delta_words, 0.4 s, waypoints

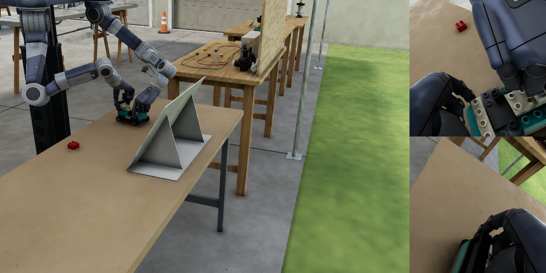R -359 615 1733, 2 100 1, 55 -2 84, 37, tips 17 12 124, 20 83 125, 6 45 63, -10 43 56, -22 42 51. L -275 634 1680, -21 97 14, 55 0 84, 38, tips 16 -11 124, 15 -83 125, 6 -45 63, -10 -43 56, -22 -42 51. Base. Camera 684, 1 40 92, 100 -4 0

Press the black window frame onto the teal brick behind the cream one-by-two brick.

R right 0 tipaway 0 close 15t501545487i500457487m500500500r500500500l500500500 L right 1 down 1 near 1 close 15t500477496i501521497m500500500r500501500l500500500 B500500500
